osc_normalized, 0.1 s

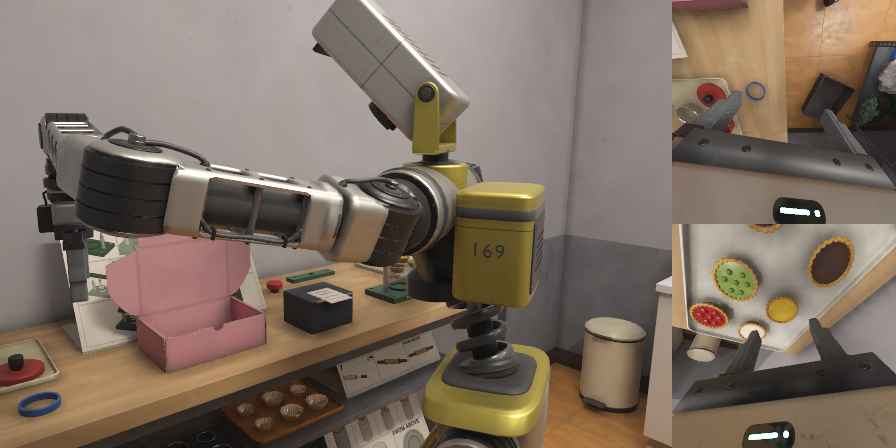R 368 -773 79, 12 -32 -94, 94 34 0, 68. L 462 343 220, 0 0 -100, -78 63 0, 110. Base. Camera -198 823 434, 45 -88 -18, -89 -45 0

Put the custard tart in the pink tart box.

[0.001, -0.014, -0.060, 0.000, 0.000, 0.000, -0.23, 0.000, 0.000, 0.000, 0.000, 0.000, 0.000, -1.00, 0.000, 0.000, 0.000]
